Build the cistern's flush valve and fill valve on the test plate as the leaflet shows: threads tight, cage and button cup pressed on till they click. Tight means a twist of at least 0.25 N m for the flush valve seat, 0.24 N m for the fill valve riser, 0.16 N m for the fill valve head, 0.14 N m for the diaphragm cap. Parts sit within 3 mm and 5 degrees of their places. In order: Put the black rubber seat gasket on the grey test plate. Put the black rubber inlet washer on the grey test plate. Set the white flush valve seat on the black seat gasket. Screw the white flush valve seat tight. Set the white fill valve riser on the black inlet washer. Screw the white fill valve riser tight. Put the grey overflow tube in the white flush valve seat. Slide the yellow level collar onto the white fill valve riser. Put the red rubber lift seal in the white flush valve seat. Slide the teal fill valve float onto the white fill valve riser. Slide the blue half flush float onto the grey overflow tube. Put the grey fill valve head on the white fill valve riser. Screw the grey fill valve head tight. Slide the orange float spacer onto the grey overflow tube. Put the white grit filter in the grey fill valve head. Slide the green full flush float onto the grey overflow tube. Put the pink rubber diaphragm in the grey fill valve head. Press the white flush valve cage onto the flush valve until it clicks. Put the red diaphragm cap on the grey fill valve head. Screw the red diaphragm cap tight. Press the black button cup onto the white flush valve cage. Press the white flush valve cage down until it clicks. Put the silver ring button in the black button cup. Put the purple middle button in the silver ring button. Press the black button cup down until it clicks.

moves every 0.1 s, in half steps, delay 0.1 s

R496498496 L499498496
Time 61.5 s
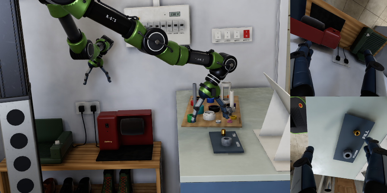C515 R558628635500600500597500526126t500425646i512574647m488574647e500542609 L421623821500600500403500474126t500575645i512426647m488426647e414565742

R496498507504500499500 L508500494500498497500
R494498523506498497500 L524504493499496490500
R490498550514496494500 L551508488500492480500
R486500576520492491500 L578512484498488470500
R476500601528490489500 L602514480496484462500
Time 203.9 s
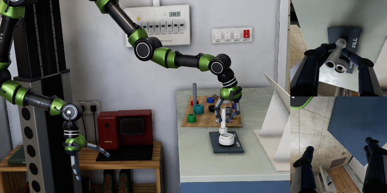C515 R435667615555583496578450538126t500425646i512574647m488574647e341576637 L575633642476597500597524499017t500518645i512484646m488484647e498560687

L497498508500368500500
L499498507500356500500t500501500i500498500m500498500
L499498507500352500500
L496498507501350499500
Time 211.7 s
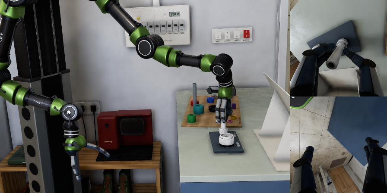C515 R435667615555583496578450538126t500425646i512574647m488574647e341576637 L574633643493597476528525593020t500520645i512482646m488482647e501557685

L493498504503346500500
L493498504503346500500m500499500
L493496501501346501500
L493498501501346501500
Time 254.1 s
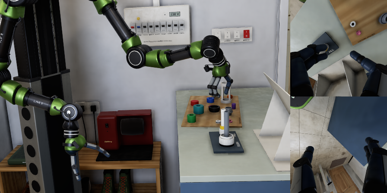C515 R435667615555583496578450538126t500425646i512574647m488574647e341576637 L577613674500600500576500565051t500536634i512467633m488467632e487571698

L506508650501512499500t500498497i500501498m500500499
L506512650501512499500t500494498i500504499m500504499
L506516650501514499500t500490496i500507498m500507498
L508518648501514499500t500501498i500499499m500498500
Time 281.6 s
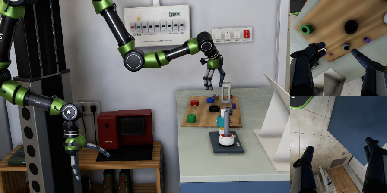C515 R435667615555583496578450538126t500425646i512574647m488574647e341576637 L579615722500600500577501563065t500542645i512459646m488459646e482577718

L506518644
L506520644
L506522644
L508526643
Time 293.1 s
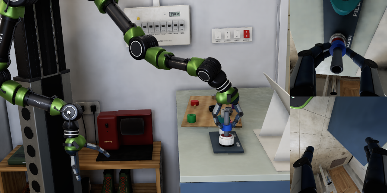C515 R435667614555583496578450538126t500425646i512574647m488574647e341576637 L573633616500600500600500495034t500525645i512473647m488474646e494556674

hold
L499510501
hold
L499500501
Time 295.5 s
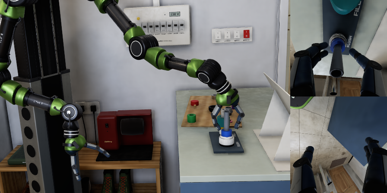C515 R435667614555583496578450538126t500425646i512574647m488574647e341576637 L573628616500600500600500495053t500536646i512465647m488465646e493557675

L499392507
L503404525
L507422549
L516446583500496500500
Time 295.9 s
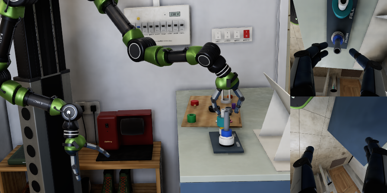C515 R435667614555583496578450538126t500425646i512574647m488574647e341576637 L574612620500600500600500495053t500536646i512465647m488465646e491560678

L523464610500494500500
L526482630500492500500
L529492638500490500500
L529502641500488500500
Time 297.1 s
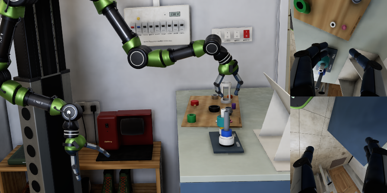C515 R435667615555583496578450538126t500425646i512574647m488574647e341576637 L588615681500600500599500514053t500536646i512465647m488465646e489572705

L532538636501486499500
L532544633501486499500
L530552629501488499500
L526560616500490500500
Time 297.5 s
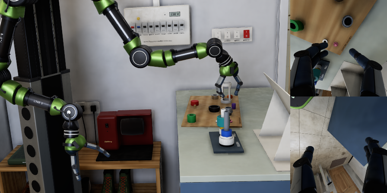C515 R435667615555583496578450538126t500425646i512574647m488574647e341576637 L594624704500600500598500522053t500536646i512465647m488465646e491572712

L522568597500490500500
L513566566
L506558537
L500538514
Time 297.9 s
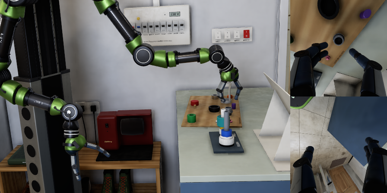C515 R435667615555583496578450538126t500425646i512574647m488574647e341576637 L596633714499600500597501525053t500536646i512465647m488465646e493571717

L499518504501498499500
hold
hold
hold
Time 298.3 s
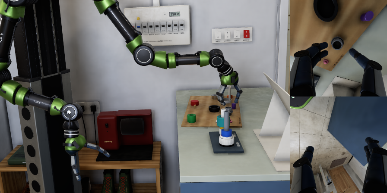C515 R435667615555583496578450538126t500425646i512574647m488574647e341576637 L596635715500600500597500526053t500536646i512465647m488465646e494571717

hold
hold
hold
L496498499
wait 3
L496510499
L494524500
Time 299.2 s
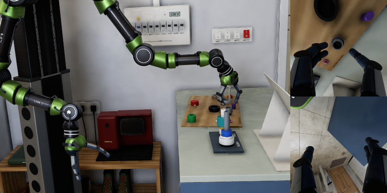C515 R435667615555583496578450538126t500425646i512574647m488574647e341576637 L596636714500600500597500526053t500536646i512465647m488465646e493571717

L494540500
L494550500499500499500
L496550501
L496544501
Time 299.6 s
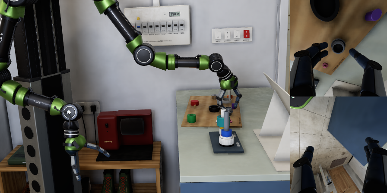C515 R435667615555583496578450538126t500425646i512574647m488574647e341576637 L596643714500600500597500526053t500536646i512465647m488465646e494571717

L497530500
hold
hold
hold
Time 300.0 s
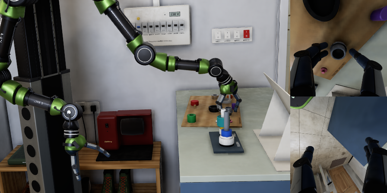C515 R435667615555583496578450538126t500425646i512574647m488574647e341576637 L596647714500600500597500526053t500536646i512465647m488465646e495570717

hold
Lt500496500i500505500m500504501
Lt500495500
Lt500495500i500505500m500505500
Lt500495500i500506500m500505500
Lt500495500i500506500m500506500
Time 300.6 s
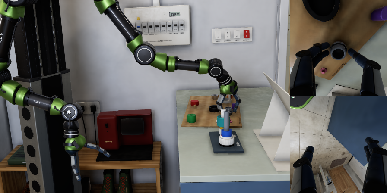C515 R435667615555583496578450538126t500425646i512574647m488574647e341576637 L595647714500600500597500526043t500531646i512470647m488470647e495570717

Lt500495500i500506500m500505500
Lt500495500i500506500m500505500
Lt500500499i500501500m500506500
hold
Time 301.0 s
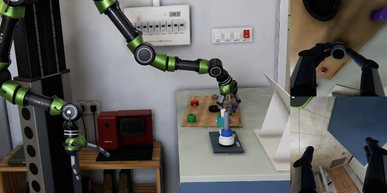C515 R435667615555583496578450538126t500425646i512574647m488574647e341576637 L595647714500600500597500526036t500528646i512474647m488475647e495570717

Lt500498500i500503499m500501500
Lt500492499i500506498m500502499
Lt500489498i500508498m500504498
L499494501m500505498
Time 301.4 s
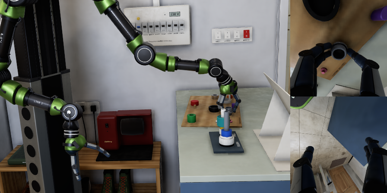C515 R435667615555583496578450538126t500425646i512574647m488574647e341576637 L595647714500600500597500526034t500527646i512474647m488476647e495570717

L499482501i500508498m500506498
L497466500i500509498
L497446492501498499500
L499430479500492500500t500491498
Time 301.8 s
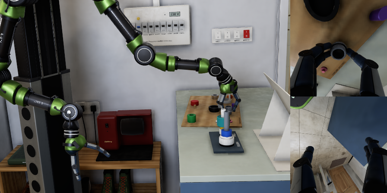C515 R435667615555583496578450538126t500425646i512574647m488574647e341576637 L596643714501600500597500526034t500527645i512474647m488477646e493571717

L497418452500484500500
L491412426500476500500
L485416401500468500500t500490497
L478424388500462500500t500489497i500510497m500507498
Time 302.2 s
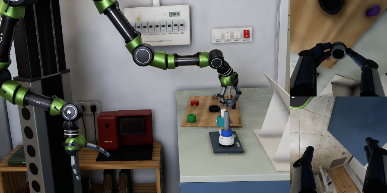C515 R435667615555583496578450538126t500425646i512574647m488574647e341576637 L595632707501600500594499534034t500527645i512474647m488477646e493571712

L474432378500458500500t500488497i500511497m500508498
L470440374500454500500
L468446370500452500500t500489497
L466452370500452500500
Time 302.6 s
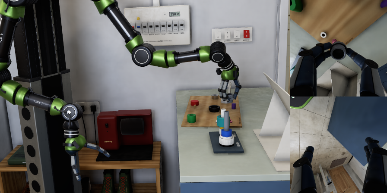C515 R435667615555583496578450538126t500425646i512574647m488574647e341576637 L591621685501600500582499557033t500526645i512474647m488477646e494569703

L464458369500452500500
L461462369500452503500
L461466369500454503500
L460468370499456501500
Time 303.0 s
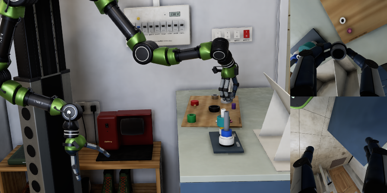C515 R435667615555583496578450538126t500425646i512574647m488574647e341576637 L586616667501600500567500574033t500526645i512474647m488477646e497563692

L460472376500462500500
L463478384500468500500
L469484407500476500500
L476490431500484500500
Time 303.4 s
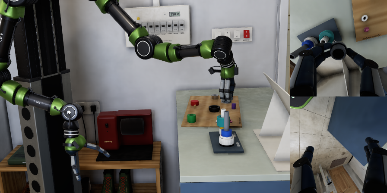C515 R435667615555583496578450538126t500425646i512574647m488574647e341576637 L581612648501600500550500586033t500526645i512474647m488477646e500555681

L484494459
hold
hold
L497498500
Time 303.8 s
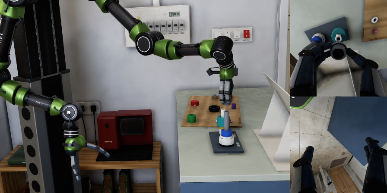C515 R435667614555583496578450538126t500425646i512574647m488574647e341576637 L578611641501600500546499589033t500526645i512474647m488477646e501552677

hold
hold
R500494500 L499494501
R500482500e503484500 L499480501e504478499
R499464501e503466500 L499462501e504460499
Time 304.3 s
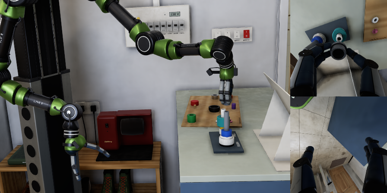C515 R435666614555583496578450538126t500425646i512574647m488574647e341575637 L578610640501600500546500589033t500526645i512474647m488477646e501552677

R499448501e503450500 L497446503e503446497
R497444503e503444500 L497442503e501440499
R499450501e503448500 L497448503e501444499
R499466501e503464500 L497464503e503458497
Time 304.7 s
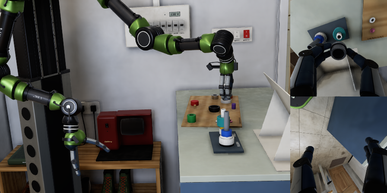C515 R435658615555583496578450538126t500425646i512574647m488574647e341567637 L578602640501600500546500589033t500526645i512474647m488477646e501544677

Le503478497
L499492501
hold
hold
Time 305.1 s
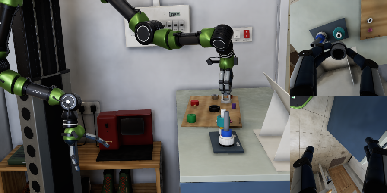C515 R435656614555583496578450538126t500425646i512574647m488574647e341565637 L578600641501600500546500589033t500526645i512474647m488477646e501541677

hold
hold
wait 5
L494512503
L492526506
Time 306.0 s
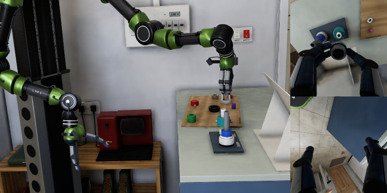C515 R435656614555583496578450538126t500425646i512574647m488574647e341565637 L578600640501600500546500589033t500526645i512474647m488477646e501541677

L487544507
L486554509499500501500
L483560509
L484560510
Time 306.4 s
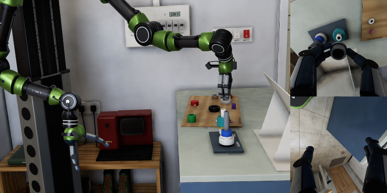C515 R435656614555583496578450538126t500425646i512574647m488574647e341565637 L576608641500600500546500589033t500526645i512474647m488477646e500543678

L487554507
L492546506
L494538503
L496530501500500500500
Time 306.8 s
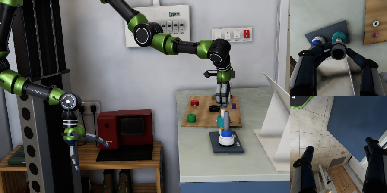C515 R435656614555583496578450538126t500425646i512574647m488574647e341565637 L575616642500600500546500589033t500526645i512474647m488477646e500543678

L497518503
L499508501
hold
hold
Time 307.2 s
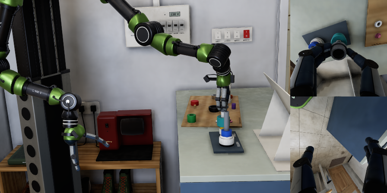C515 R435656615555583496578450538126t500425646i512574647m488574647e341565637 L575619642500600500546500589033t500527645i512475647m488477646e500542678

hold
L497502500500528500500t500487496i500512497m500509497
L497502500500562500500t500485496i500514497m500510497
L497502500500602500500t500484495i500514496
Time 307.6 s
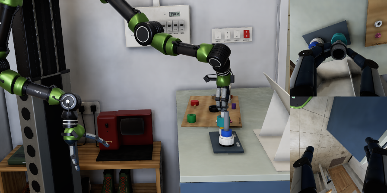C515 R435656614555583496578450538126t500425646i512574647m488574647e341565637 L575619642500600500551500586033t500527645i512475647m488478646e498545679

L496502501500632500500m500510497
L496502501499650499500
L496502501500656497500
L496502501499648496500
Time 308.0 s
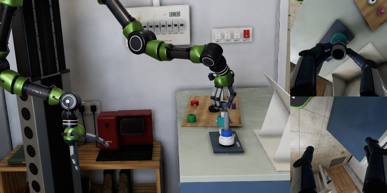C515 R435656615555583496578450538126t500425646i512574647m488574647e341565637 L575619642498600500594502534033t500526645i512475647m488478646e489556688

L499500501499628496500
L499500501497590494500
hold
hold
